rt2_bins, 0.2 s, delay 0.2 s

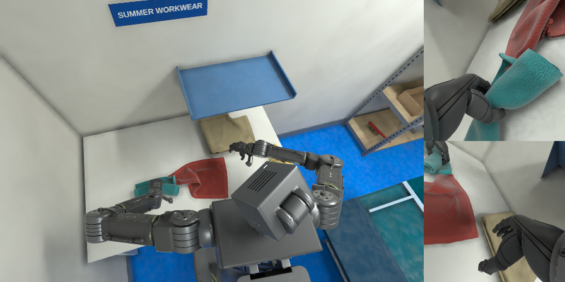R 458 -82 128, 0 0 -100, 73 68 0, 61, tips 12 2 105, 18 76 105, 3 76 105, -10 77 102, -23 78 91. L 365 359 19, 6 19 -98, -99 17 -2, 24, tips 13 -21 105, 18 -58 105, 3 -57 106, -10 -53 102, -24 -54 92. Base. Camera 2 187 1214, 45 -12 -88, -15 -99 6

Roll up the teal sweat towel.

0 128 128 128 128 128 128 60 128 128 128 128 128 128 128 128 128 128 128 128 128 128 128 135 129 128 129 131 113 189 128 128 128 128 128 128 128 129 127 128 129 128 129 129 128 128 128 128
